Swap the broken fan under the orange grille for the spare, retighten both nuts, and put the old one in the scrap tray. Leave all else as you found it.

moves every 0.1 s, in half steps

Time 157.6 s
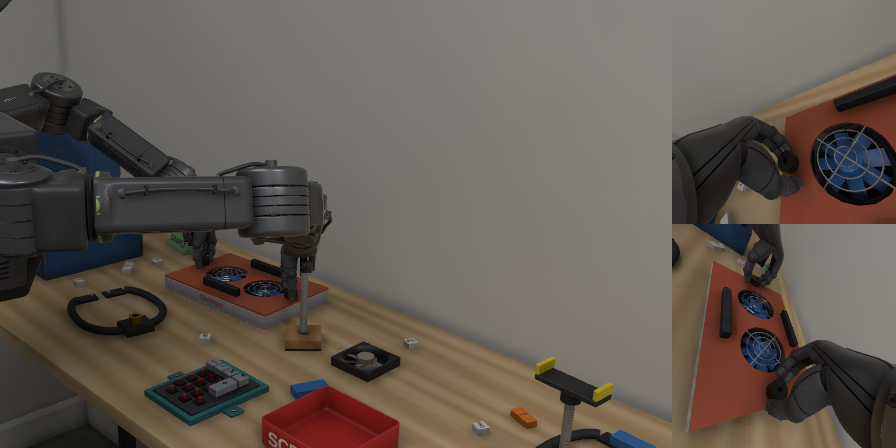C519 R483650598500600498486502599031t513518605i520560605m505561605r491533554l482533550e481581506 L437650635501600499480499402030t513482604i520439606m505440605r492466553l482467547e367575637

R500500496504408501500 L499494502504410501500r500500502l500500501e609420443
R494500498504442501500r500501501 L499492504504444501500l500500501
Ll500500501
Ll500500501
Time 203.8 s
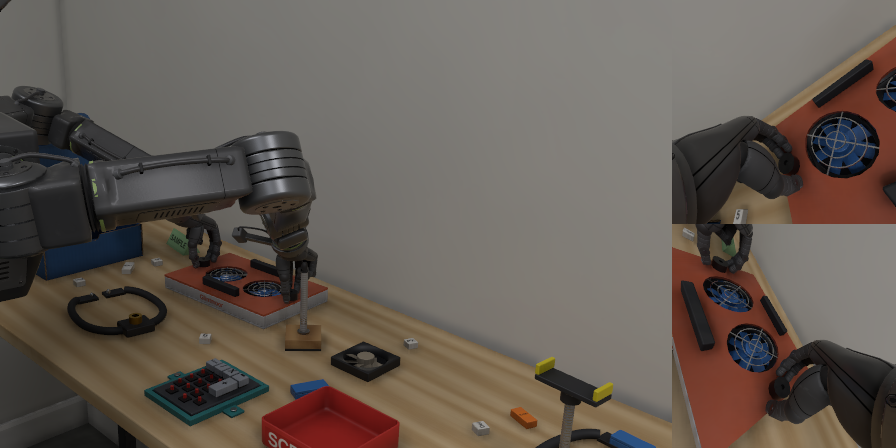C519 R483651597500600498513502599031t512518604i520561606m505562605r491534553l482533549e480572508 L438650635500600499454499411030t513482605i520439606m505439605r492466549l482466545e357582640

R504498501504400501500r500500502e507610477 L500500496501400503500r500501503l501502503e615432466
R503498497504388501500m500499500r500500502l500500501 L499500497501390503500r500500502l501501503e633406447
R500498494504396501500 L498496499501398503500r500500502e623410439
R496498494504428501500 L497494501504430501500
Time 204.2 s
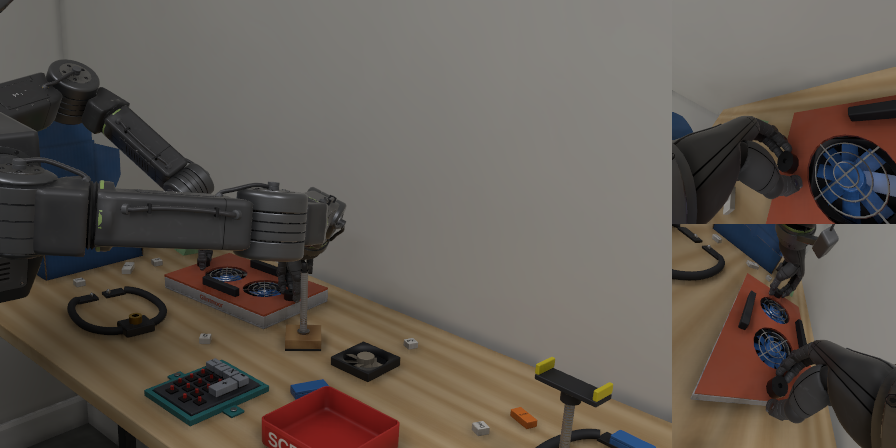C519 R484651597500600499455501589031t512518604i520561606m505561605r492534555l482533550e480588507 L438651635500600500512500401030t513482605i520440605m505439605r492466552l482467548e377569633

R494498500 Lr500500502l500500501
Lr500500502l500500501
Ll500500501
R498498499500500500500 Lr500500502
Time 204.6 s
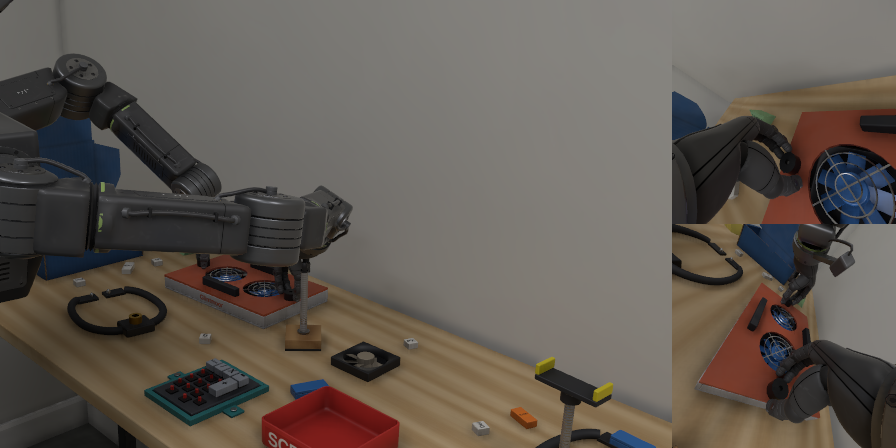C519 R483650597500600500448500585030t512518604i520561606m505561605r491534555l482533550e479591509 L438650635500600501520501402030t513482605i520440605m505439605r492467554l482467549e381566630

R499498497
Rt500505500i500494500m500495500 Lt500495500i500504500m500505500
R496498499500502500500 L498500499498502499500e506494496
R496500499501504498500t500505500i499493500m500495500 L496500499498504499500t500495500m500505500e507486494
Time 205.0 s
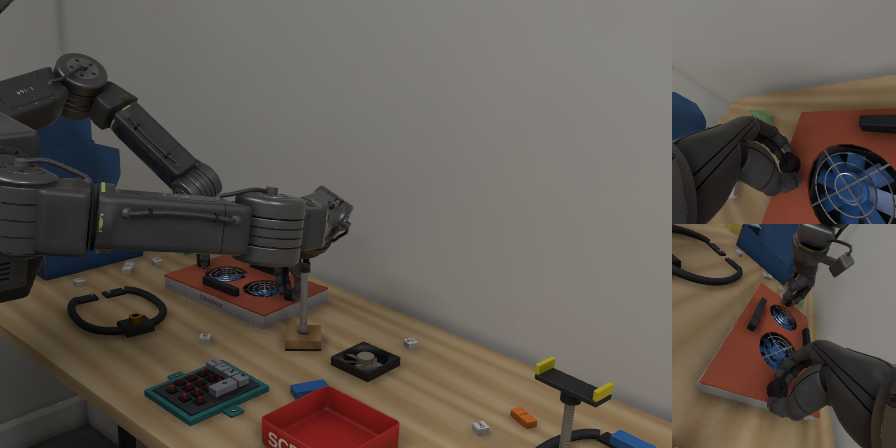C519 R483650597500600500448500586023t512521605i520556606m505557605r491534555l482533550e479591509 L438651635500600500520500402023t513478605i520442605m505442605r492467556l482467550e381566630

R496500499501506498500t501500500i499493500m500495500 L499500497498506499500t500495500i499499500m500499500e510482491
R499500497500506500500i500493500m500495500 L499500497500506500500t500496500m500499500e507490494
R499498497500508500500t501503499i500497499m500499499 L499498497500508500500t500500499i499500500m500501499e503496497
R499498497500518500500t501510498i499496498m500497498r500500499l501500499 L498498499500516500500t500496498i500505499m500506498r500500499e496494500
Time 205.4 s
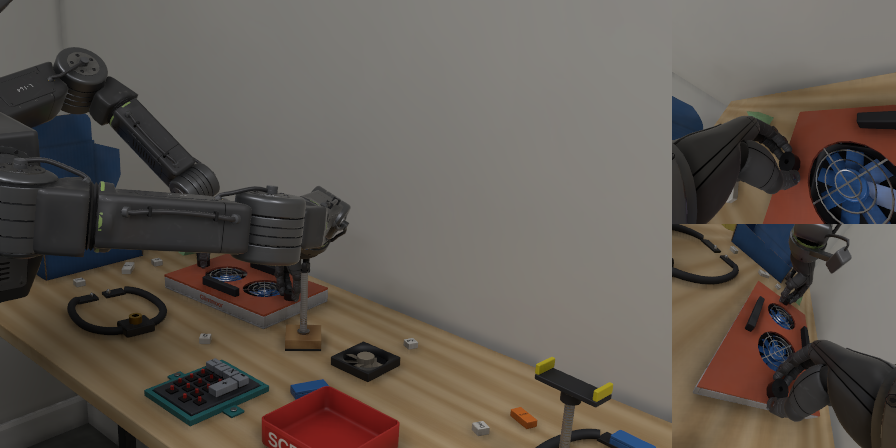C519 R483651597500600500452500588021t512521604i521553606m505555606r491534555l482533550e479590508 L438651635500600500516500401022t513476604i520441605m505442605r492467556l482467550e382563629

R499498497500536500500t501516496i498494497m500494497r500500497l501500498 L498498499500534500500t501490497i500508499m500508498r500500498l500500498
R499498497500556500500t502518495i498492497m500493497 L499498497500556500500t501485495i499508498m500509497r500500497l501500498e466494517
R499498497500578500500l501500498 L499498497500576500500t501486496m500507498e445502528
R499498497500590500500i499491497r500500498l501500498 L499498497500590500500m500507498r500500498l501499498e421522541
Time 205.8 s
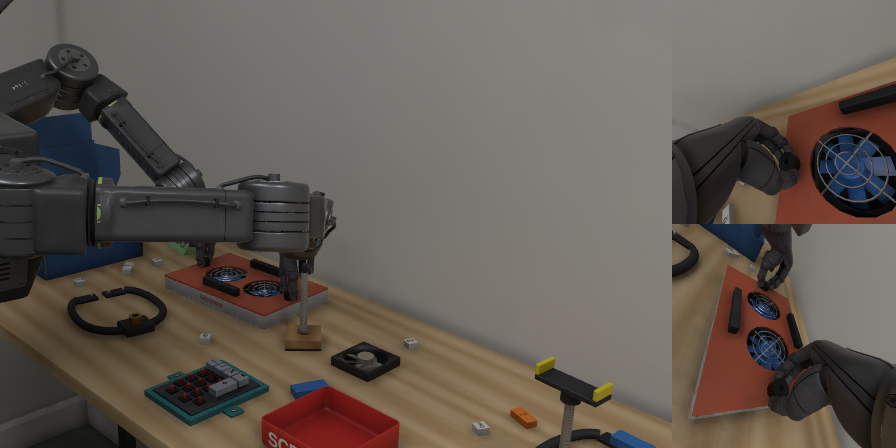C519 R483651597500600499477501597019t512523604i520553605m505554605r492534553l482533548e481585505 L438651635500600500489500401018t513475604i520443605m505444605r492467553l482467548e377562631

R497498497500598500500r500500498e500440506 L499498497500598500500r500500498e401544546
R496498499500602500500t503515496r500500498l500500498 L499498497499600497500t500487496r500500498l500500498e391560545
R496498499502608501500 L498498499499604497500m500508497r500500498l500500498e390560536
R498498499503618499500m500492497r500500498l500500498 L498498499499614497500e397548525
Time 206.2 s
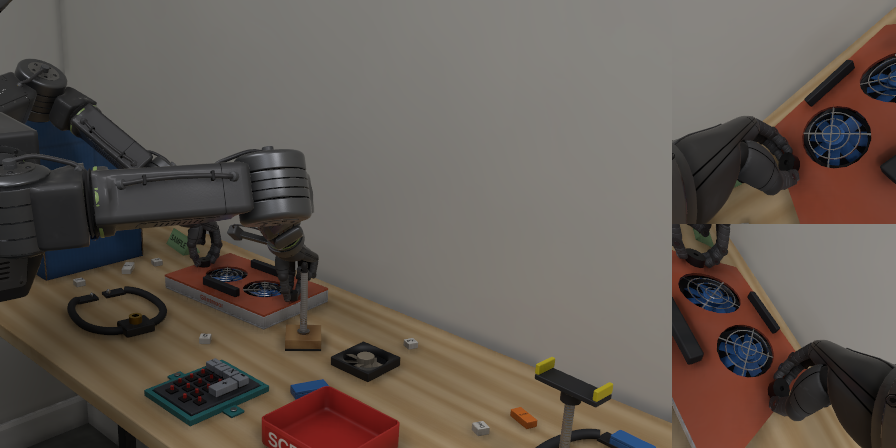C519 R483651597500600498542502591019t511523604i520553605m505555605r492533550l482533546e481577506 L438651635499600499430499429018t513475604i519443605m505444605r492467550l482467545e360569639

R498498499503622499500 L498498499501618498500r500500498l500500498e418534514
R498498499501618498500 L499498497501612498500
R498498499501610498500t505515496r500501498l500501499 L499498497501604498500
R496498499501600498500e462510573 L499498497501596498500r500499499l500499499e498488499
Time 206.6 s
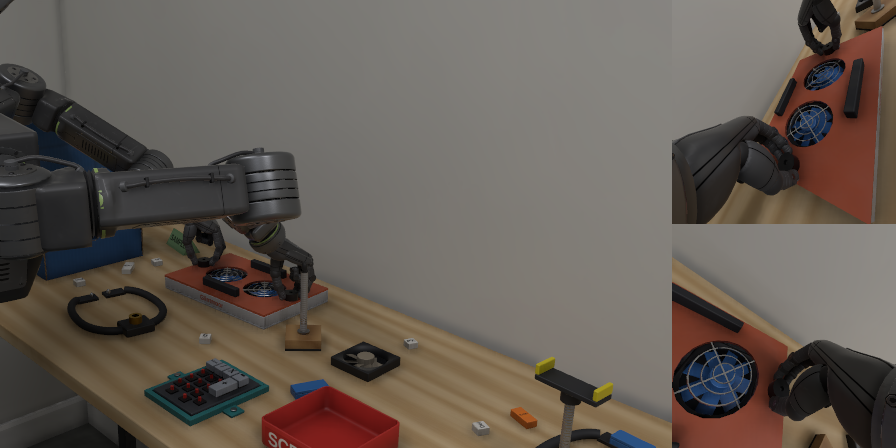C519 R483651597500600500590500545019t511523604i520552605m506555605r492534548l482533544e477579515 L437651635498600499401498486018t512475604i519443605m505443605r492467549l482467544e349572640

R496498499500594500500e453488579 L501498498501588498500e499524502
R496498499498588499500e446472582 L503496499501584498500e494566504
R496498499498572499500e451476569 L501496498499570497500
R496498499498544499500 L500496496499546497500t500485495i500505499m500506498r499499499l500499500e500550500
